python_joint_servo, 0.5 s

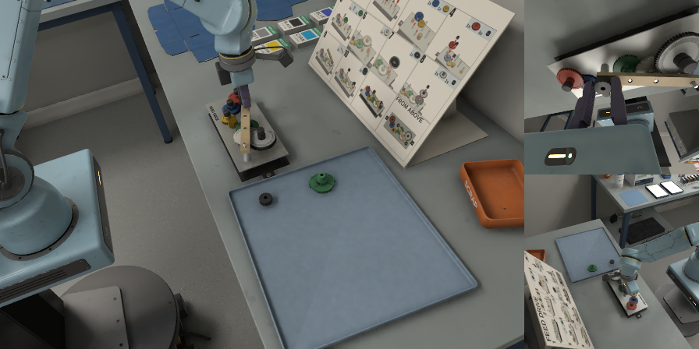R joints -31 34 -45 103 11 64 142, 554 -4 85, 0 0 -100, -9 -100 0, 23. Torso joints 404. Base. Camera 396 -674 589, 16 67 -73, 92 -36 -12
arm.servo_j([-0.535, 0.596, -0.777, 1.795, 0.199, 1.118, 2.479])
arm.gripper.move(0.023)
torso.move(0.404)
base.move(0.000, 0.000, 0.000)

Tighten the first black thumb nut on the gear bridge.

arm.servo_j([-0.605, 0.627, -0.883, 1.813, 0.265, 1.145, 2.747])
arm.gripper.move(0.014)
